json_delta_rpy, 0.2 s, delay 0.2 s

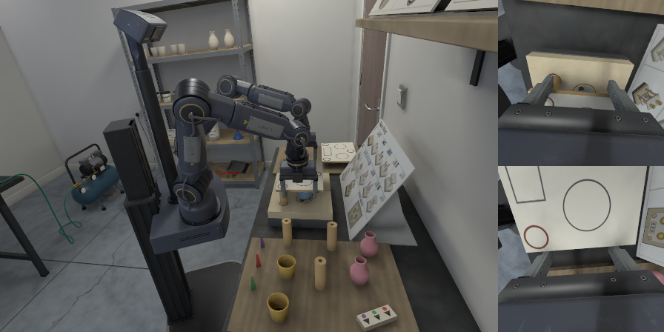R 403 -317 127, 3 8 -100, 90 -43 0, 90. L 505 -100 126, -4 -7 -100, 90 -43 0, 90. Base. Camera 120 -1059 644, 15 88 -45, 97 -22 -12

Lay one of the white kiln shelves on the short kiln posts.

{"right": {"position": {"x": -1.0, "y": -2.1, "z": -0.7}}, "left": {"position": {"x": 0.6, "y": 2.2, "z": -1.5}}}
